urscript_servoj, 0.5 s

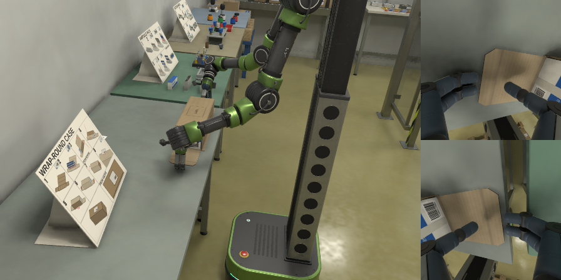R joints 28 10 64 54 -101 63, 464 -277 12, 3 34 -94, -7 -94 -34, 40, tips 0 -29 130, 12 28 131, -12 28 131. L joints 29 9 65 54 -101 63, 458 281 11, 4 -34 -94, 9 -94 34, 40, tips 0 29 129, 12 -28 131, -12 -28 131. Torso joints 803. Base. Camera 163 1673 908, 11 -87 -49, -98 -16 6
servoj([0.4919, 0.1697, 1.1166, 0.9378, -1.7625, 1.1023]) # right
rq_move(175) # right
set_thumb([0.000, -0.029, 0.130]) # right
set_index([0.012, 0.028, 0.131]) # right
set_middle([-0.012, 0.028, 0.131]) # right
servoj([0.5109, 0.1521, 1.1366, 0.9416, -1.7600, 1.1077]) # left
rq_move(174) # left
set_thumb([0.000, 0.029, 0.129]) # left
set_index([0.012, -0.028, 0.131]) # left
set_middle([-0.012, -0.028, 0.131]) # left
set_torso([0.803])
set_base([0.000, 0.000, 0.0000])

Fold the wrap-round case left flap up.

servoj([0.4646, 0.1627, 1.1142, 0.9469, -1.7417, 1.1169]) # right
set_thumb([0.000, -0.028, 0.129]) # right
set_index([0.012, 0.028, 0.132]) # right
servoj([0.4830, 0.1411, 1.1396, 0.9485, -1.7347, 1.1200]) # left
set_thumb([0.000, 0.030, 0.129]) # left
set_base([0.000, 0.000, -0.0001])
